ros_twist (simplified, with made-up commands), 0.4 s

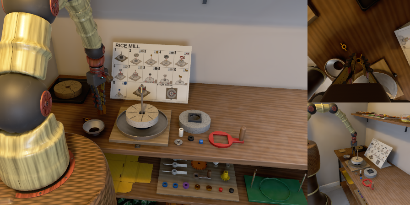R 680 -104 82, 0 0 -100, 73 -68 0, 18. Base. Camera -502 -225 840, 84 -9 -54, -11 -99 1

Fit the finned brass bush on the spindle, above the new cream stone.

twist: {linear: {x: -0.010, y: -0.017, z: 0.219}, angular: {x: -0.01, y: 0.00, z: 0.01}}
gripper: {position: 0.000}
cmd_vel: {linear: {x: 0.000, y: 0.000}, angular: {z: 0.000}}
